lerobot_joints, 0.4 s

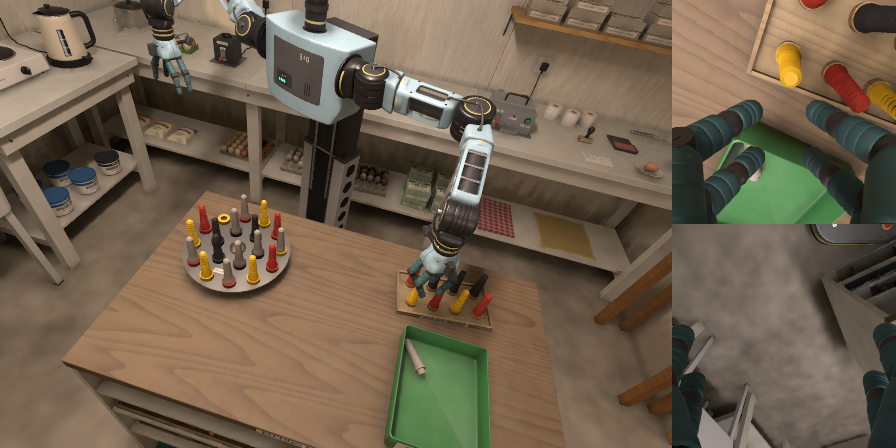R joints 28 120 -23 134 114 -78 -61, 310 -358 268, 0 0 -100, 0 100 0, 112, tips 19 -66 131, 19 66 131, -19 66 131, -19 -66 131. L joints 81 108 -96 89 -89 74 125, 289 640 133, 3 4 -100, -81 59 0, 27, tips 19 22 131, 19 -22 131, -19 -21 131, -19 21 131. Torso joints 791. Base. Camera 892 738 829, -60 -39 -70, -64 76 13
{"right_j1.pos": 28.0, "right_j2.pos": 119.7, "right_j3.pos": -23.5, "right_j4.pos": 134.5, "right_j5.pos": 114.3, "right_j6.pos": -77.5, "right_j7.pos": -61.4, "right_grip.pos": 100, "right_thumb_x.pos": 18.6, "right_thumb_y.pos": -65.8, "right_thumb_z.pos": 131.2, "right_index_x.pos": 18.6, "right_index_y.pos": 65.7, "right_index_z.pos": 131.2, "right_middle_x.pos": -18.6, "right_middle_y.pos": 65.7, "right_middle_z.pos": 131.2, "right_ring_x.pos": -18.6, "right_ring_y.pos": -65.7, "right_ring_z.pos": 131.2, "left_j1.pos": 81.2, "left_j2.pos": 107.9, "left_j3.pos": -95.6, "left_j4.pos": 88.9, "left_j5.pos": -88.5, "left_j6.pos": 73.8, "left_j7.pos": 124.7, "left_grip.pos": 24, "left_thumb_x.pos": 18.6, "left_thumb_y.pos": 21.6, "left_thumb_z.pos": 130.9, "left_index_x.pos": 18.6, "left_index_y.pos": -21.5, "left_index_z.pos": 130.9, "left_middle_x.pos": -18.6, "left_middle_y.pos": -21.4, "left_middle_z.pos": 131.3, "left_ring_x.pos": -18.6, "left_ring_y.pos": 21.2, "left_ring_z.pos": 131.1, "t1.pos": 790.9, "forward.pos": 0.0, "left.pos": 0.0, "turn_left.pos": 0.0}

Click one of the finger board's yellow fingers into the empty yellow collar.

{"right_j1.pos": 27.9, "right_j2.pos": 119.6, "right_j3.pos": -23.7, "right_j4.pos": 134.6, "right_j5.pos": 114.0, "right_j6.pos": -77.2, "right_j7.pos": -61.3, "right_grip.pos": 100, "right_thumb_x.pos": 18.6, "right_thumb_y.pos": -65.8, "right_thumb_z.pos": 131.2, "right_index_x.pos": 18.6, "right_index_y.pos": 65.7, "right_index_z.pos": 131.2, "right_middle_x.pos": -18.6, "right_middle_y.pos": 65.7, "right_middle_z.pos": 131.2, "right_ring_x.pos": -18.6, "right_ring_y.pos": -65.7, "right_ring_z.pos": 131.2, "left_j1.pos": 83.6, "left_j2.pos": 108.6, "left_j3.pos": -98.1, "left_j4.pos": 89.1, "left_j5.pos": -87.5, "left_j6.pos": 76.0, "left_j7.pos": 123.8, "left_grip.pos": 24, "left_thumb_x.pos": 18.6, "left_thumb_y.pos": 21.2, "left_thumb_z.pos": 130.8, "left_index_x.pos": 18.6, "left_index_y.pos": -21.8, "left_index_z.pos": 130.7, "left_middle_x.pos": -18.6, "left_middle_y.pos": -21.7, "left_middle_z.pos": 131.3, "left_ring_x.pos": -18.6, "left_ring_y.pos": 21.6, "left_ring_z.pos": 131.1, "t1.pos": 792.9, "forward.pos": 0.0, "left.pos": -0.2, "turn_left.pos": 0.0}
